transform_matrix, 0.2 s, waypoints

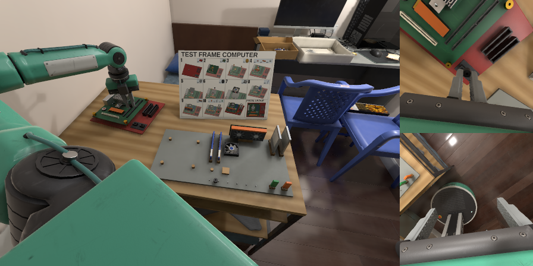R 441 -235 284, 0 0 -100, 0 -100 0, 110. L 380 664 111, 0 -1 -100, 83 -56 0, 13. Base. Head 40 47. Camera 114 52 573, 52 44 -73, 64 -77 0
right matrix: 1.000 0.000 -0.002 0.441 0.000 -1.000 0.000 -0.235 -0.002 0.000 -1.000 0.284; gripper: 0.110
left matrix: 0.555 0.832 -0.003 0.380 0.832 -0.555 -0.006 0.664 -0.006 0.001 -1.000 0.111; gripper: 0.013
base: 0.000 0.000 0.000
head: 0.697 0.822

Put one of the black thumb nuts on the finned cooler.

left matrix: 0.547 0.837 0.004 0.376 0.837 -0.547 -0.002 0.728 0.000 0.004 -1.000 0.109; gripper: 0.000
